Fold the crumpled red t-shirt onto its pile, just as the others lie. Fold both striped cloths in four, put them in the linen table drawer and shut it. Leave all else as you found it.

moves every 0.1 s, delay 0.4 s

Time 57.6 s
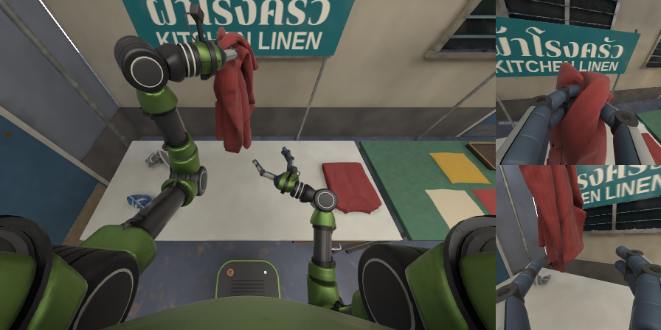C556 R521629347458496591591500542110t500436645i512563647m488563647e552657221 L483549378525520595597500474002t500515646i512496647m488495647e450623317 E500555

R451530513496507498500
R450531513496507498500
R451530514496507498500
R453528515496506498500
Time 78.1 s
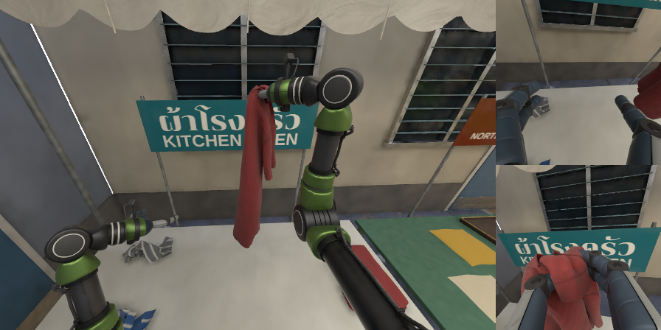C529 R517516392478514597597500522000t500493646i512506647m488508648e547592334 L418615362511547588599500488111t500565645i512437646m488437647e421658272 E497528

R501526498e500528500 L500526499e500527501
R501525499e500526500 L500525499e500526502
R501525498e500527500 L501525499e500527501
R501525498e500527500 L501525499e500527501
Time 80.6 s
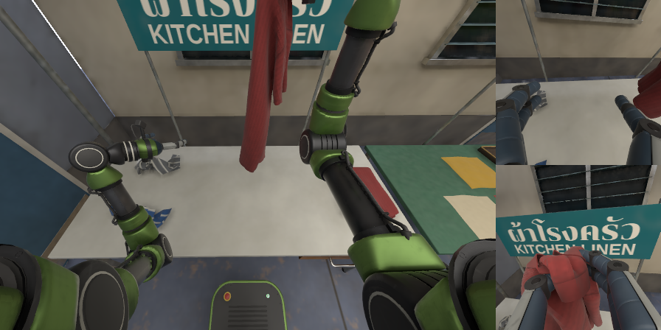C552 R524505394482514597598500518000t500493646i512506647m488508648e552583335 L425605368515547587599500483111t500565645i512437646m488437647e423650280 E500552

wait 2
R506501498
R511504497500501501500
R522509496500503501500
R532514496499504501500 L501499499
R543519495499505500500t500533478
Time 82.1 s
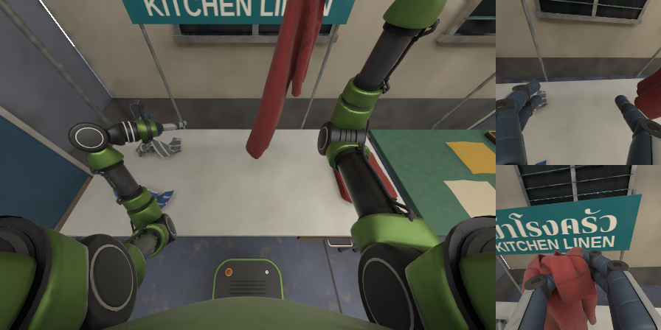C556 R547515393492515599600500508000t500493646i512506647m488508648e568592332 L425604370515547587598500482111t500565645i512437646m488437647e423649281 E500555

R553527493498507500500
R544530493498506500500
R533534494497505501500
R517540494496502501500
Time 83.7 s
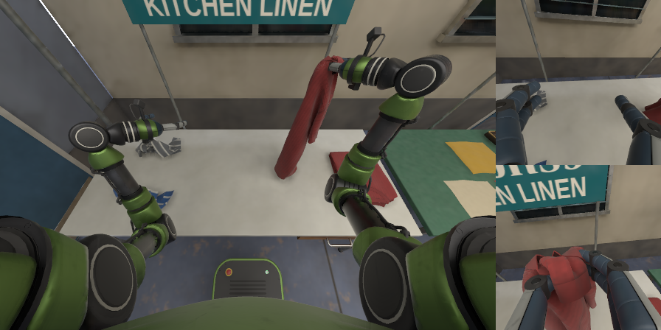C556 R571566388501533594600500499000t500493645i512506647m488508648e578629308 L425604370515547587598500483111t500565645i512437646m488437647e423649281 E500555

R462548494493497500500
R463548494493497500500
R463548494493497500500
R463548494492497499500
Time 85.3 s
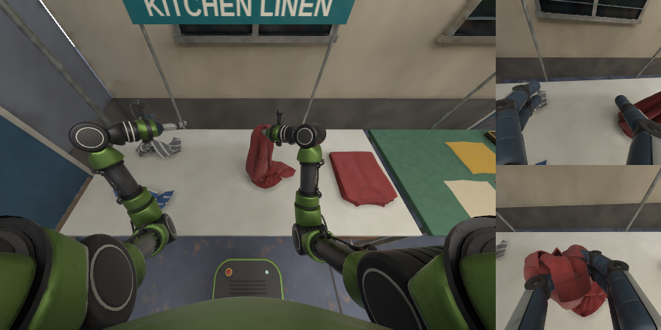C556 R523629383491562578599500512000t500493645i512506647m488508648e552653277 L425604370515547587598500483111t500565645i512437646m488437647e423649281 E500555

R460546493493497500500
R458544493493496499500
R457543493494496499500
R456542493494496499500
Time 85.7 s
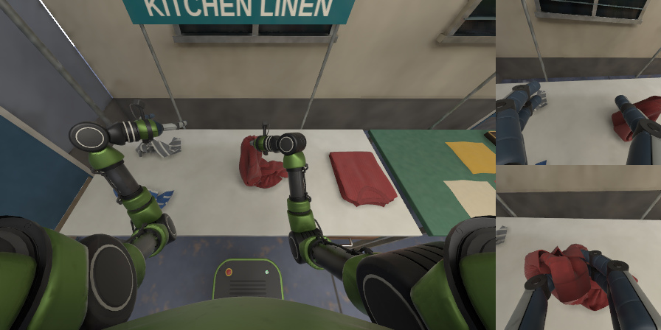C556 R511645381489568572599500516000t500494645i512506647m488508648e549655273 L425604370515547587598500483111t500565645i512437646m488437647e423649281 E500555

R456542493494496499500
R456542493494495499500
R456542492494495499500
R456542492495496499500
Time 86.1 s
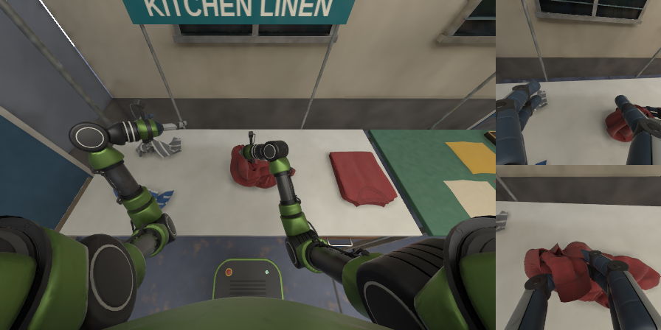C556 R498660379487574566598500519000t500494645i512506647m488508648e546655271 L426604370515547587598500483111t500565645i512437646m488437647e423649281 E500555

R456542492495496499500
R456542493494496499500
R456542493494495499500
R456541493494495499500
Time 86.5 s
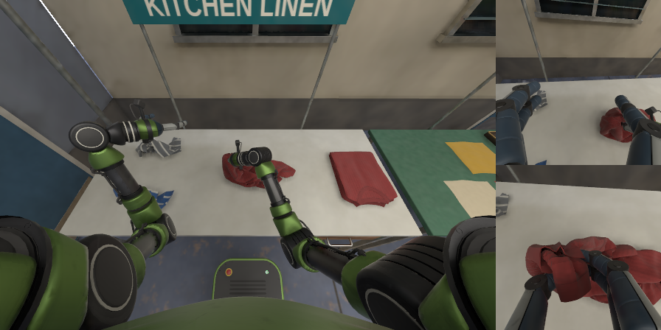C556 R484674378485578561597500524000t500494645i512506647m488508648e542654272 L426604370515547587598500483111t500565645i512437646m488437647e423649281 E500555

R457541492494496499500
R460538493495496499500
R464533494495497499500
R472525495496497499500
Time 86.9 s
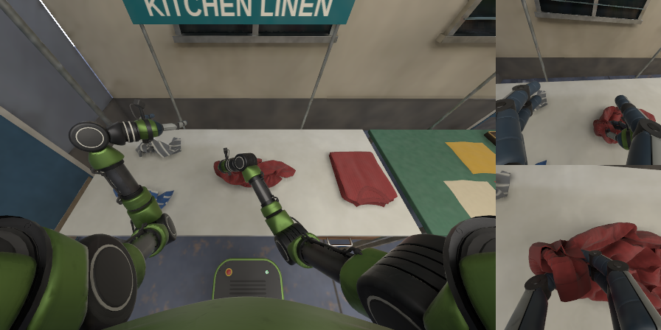C556 R469687376484582555596500528000t500494645i512506647m488508648e537652275 L426604370515547587598500483111t500565645i512437646m488437647e423649281 E500555

R481518496
R489510496
hold
R499501498
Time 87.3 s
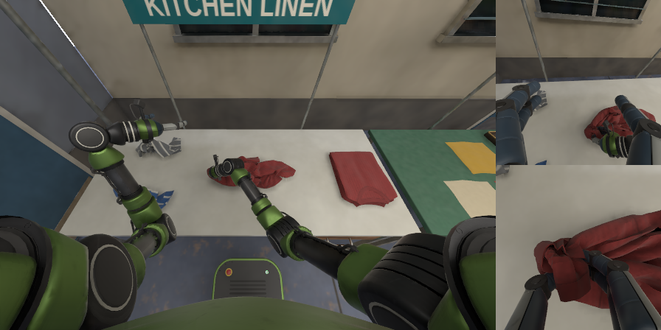C556 R456700374483585549595500532000t500494645i512506647m488508648e530648280 L426604370515547587598500483111t500565645i512437646m488437647e423649281 E500555

hold
hold
hold
hold
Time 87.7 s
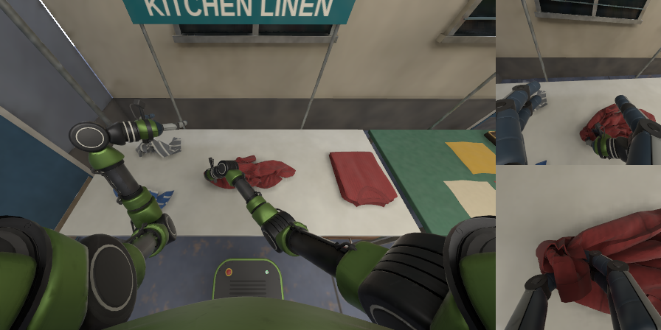C556 R451705373483587547594500534000t500494645i512506647m488508648e527646282 L426604370515547587598500483111t500565645i512437646m488437647e423649281 E500555

hold
R501499500
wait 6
R498500499499500500500
R496501499
R491503499497500499500
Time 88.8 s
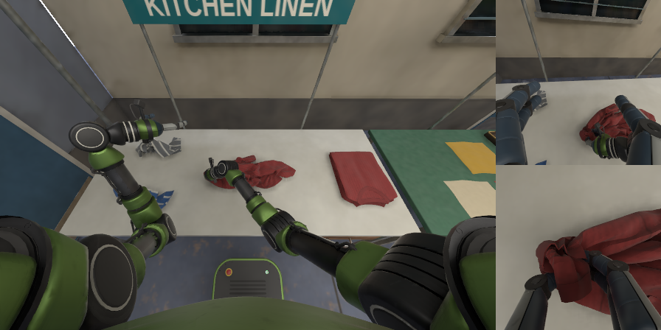C556 R451705373483587547594500534000t500494645i512506647m488508648e527646282 L426604370515547587598500483111t500565645i512437646m488437647e423649281 E500555

R486505498496500498500
R481508498494500498500
R478510497493500498500
R478510497493500498500
R480509497494499498500
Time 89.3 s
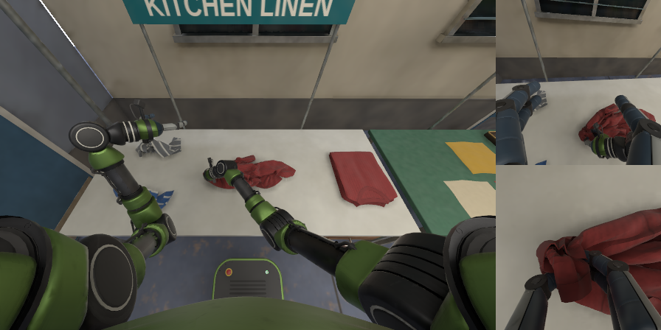C556 R449706373483588545594500534000t500494645i512506647m488508648e526645283 L426604370515547587598500483111t500565645i512437646m488437647e423649281 E500555

R484507497495500498500
R489504497
R494503497
R498503498499500500500
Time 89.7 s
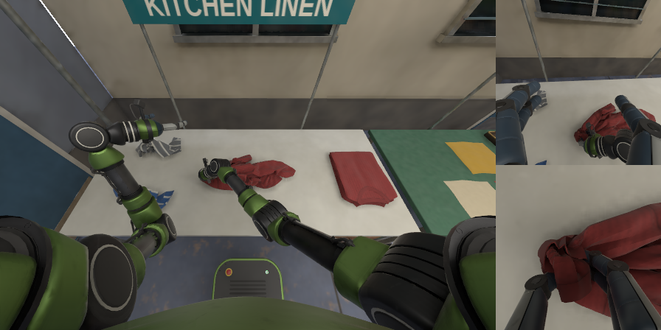C556 R442710372486591539594500534000t500494645i512506647m488508647e519639289 L426604370515547587598500483111t500565645i512437646m488437647e423649281 E500555

hold
hold
R501502498
hold
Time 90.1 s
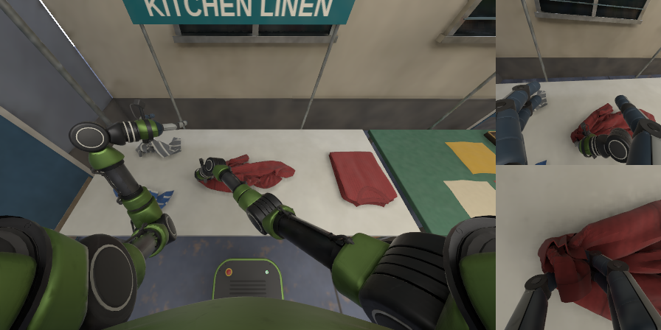C556 R438711372487592536594500534000t500494645i512506647m488508647e514634293 L426604370515547587598500483111t500565645i512437646m488437647e423649282 E500555

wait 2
Ri500474485
Rt500518489i500487492m500485492
Rt500485500i500517500m500515500
Rt500460502i500535501m500532501
Rt500458502i500542500m500541500
Rt500463498i500532498m500543498
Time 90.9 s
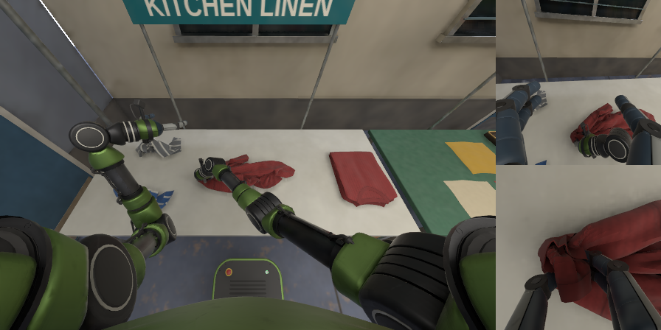C556 R438711372487593536594500534000t500494645i512506647m488508647e514633294 L426604370515547587598500483111t500565645i512437646m488437647e423649282 E500555

Rt500475496i500516498m500537496
Rt500482497m500527495
Rt500489498m500516496
Rt500498500i500499500m500505499
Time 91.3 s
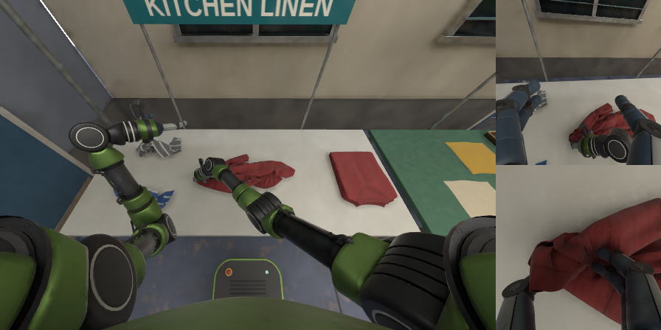C556 R438711372487593536594500534061t500460647i512541648m488534647e514633294 L426604370515547587598500483111t500565645i512437646m488437647e423649282 E500555

Rt500512502i500494500m500488503
R501498498t500522502i500488500m500478504
Rt500528500i500483499m500473503
R501498498i500486499m500480501
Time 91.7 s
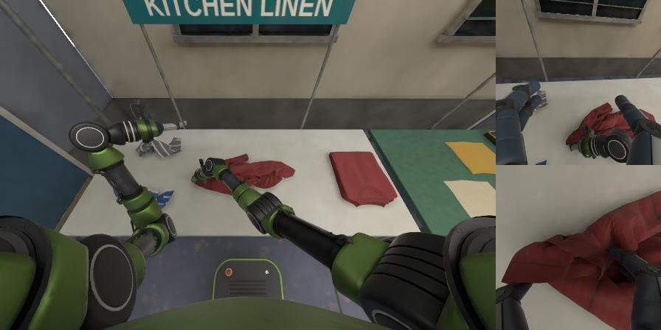C556 R438711372487593535594500534102t500439643i512550646m488566643e514633293 L426604370515547587598500483111t500565645i512437646m488437647e423649281 E500555

R501498498t500512498i500489499m500486499
R501498497t500507499i500492500m500490499
Rt500503500i500494500
R501497497
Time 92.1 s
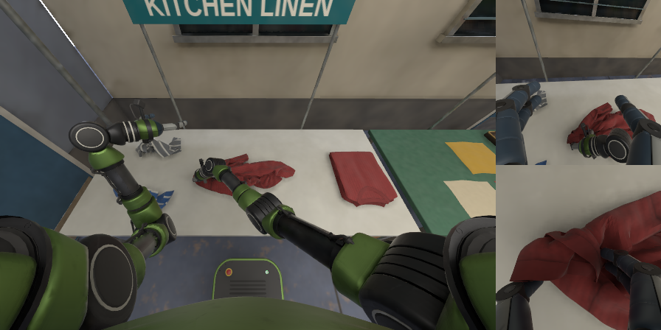C556 R438711372487593535594500534060t500463645i512537646m488543647e514634293 L426604370515547587598500483111t500565645i512437646m488437647e423649281 E500555

Rt500500501m500497500
hold
R501498498t500499501i500499501
R501496497m500499501
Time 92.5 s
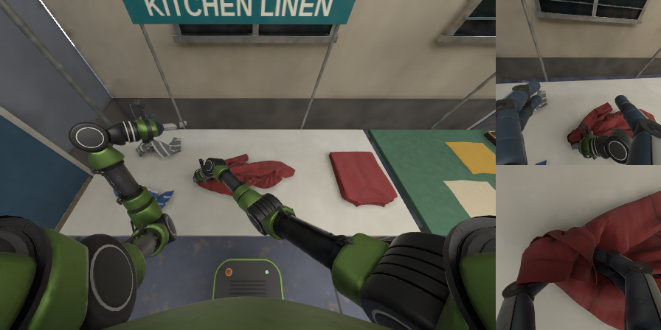C556 R438711371487593535594500534041t500472644i512527646m488533646e514634293 L426604370515547587598500483111t500565645i512437646m488437647e423649281 E500555

R501493496
R502487494501501500500
R503480492502501501500t500501500
R504471489503502501500
R504464487503503501500m500499500
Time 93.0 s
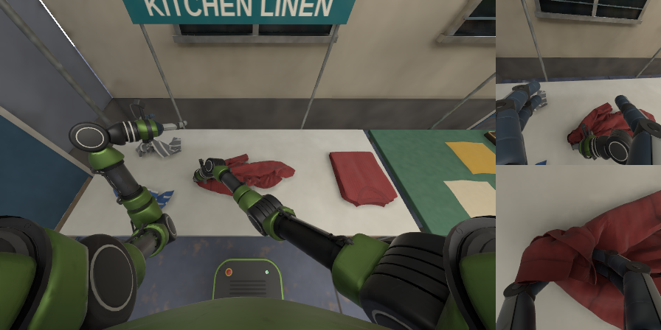C556 R439711371487593535594500534041t500471645i512526646m488531646e515635292 L426604370515547587598500483111t500565645i512437646m488437647e423649281 E500555

R504459485504504501500
R505457484504504501500t500497500i500505500m500501500
R505457484504504501500t500488500i500513500m500509500
R507457485504504501500t500481500i500521500m500517500
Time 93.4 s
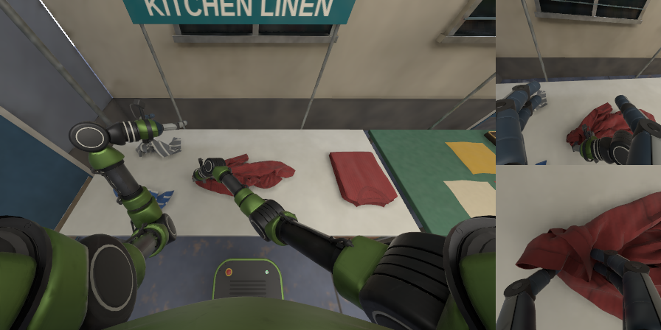C556 R439705369487592537594500533040t500471645i512526647m488530647e517639288 L426604370515547587598500483111t500565645i512437646m488437647e423649281 E500555

R512458489504504501500t500481500i500520500m500518500
R520459494504505501500
R531461501505505501500
R541464506505506501500
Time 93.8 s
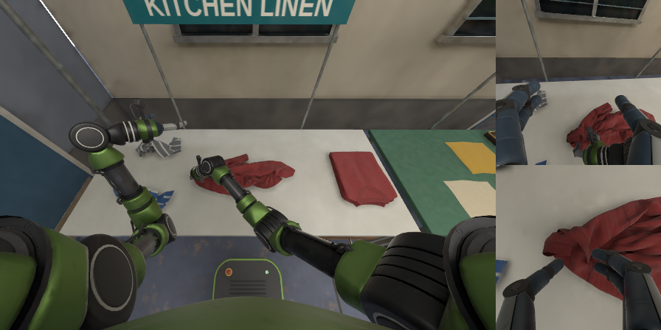C556 R440692365487590541596500529047t500467645i512531647m488532647e521644281 L426604370515547587598500483111t500565645i512437646m488437647e423649281 E500555

R550466511505507501500
R554467514505508501500
R556467515505508500500
R557467515505508500500
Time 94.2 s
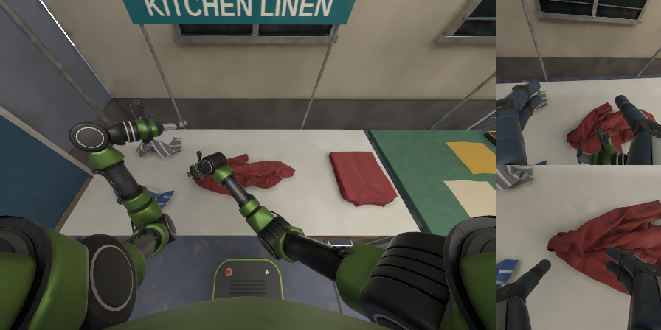C556 R445679363488588546597500524083t500449645i512549647m488549647e525648277 L426604370515547587598500483111t500565645i512437646m488437647e423649282 E500555

R558467515505507500500
R558467516505507500500
R558468516505508500500
R557468516505508500500
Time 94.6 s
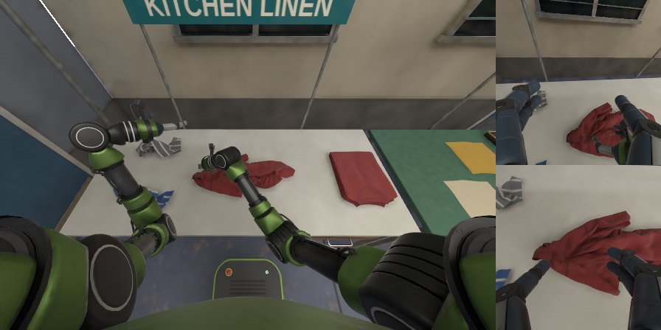C556 R461669367491585552599500517084t500449645i512550647m488550647e531651275 L426604370515547587598500482111t500565645i512437646m488437647e423649281 E500555

R553470515505507500500
R547473513504506500500
R537479510503505500500
R527484507502504500500
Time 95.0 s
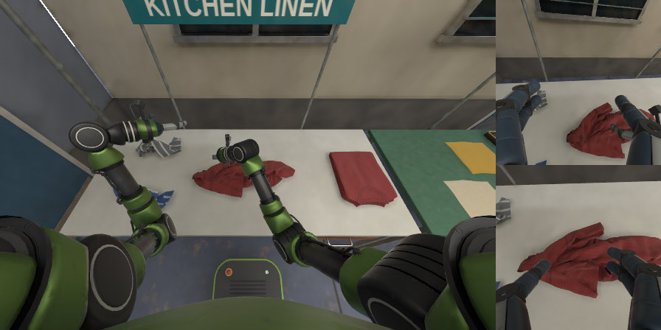C556 R479659372495582557600500509084t500449645i512550647m488550647e537652275 L426604370515547587598500483111t500565645i512437646m488437647e423649281 E500555

R517490503
hold
R504497500501501500500
hold
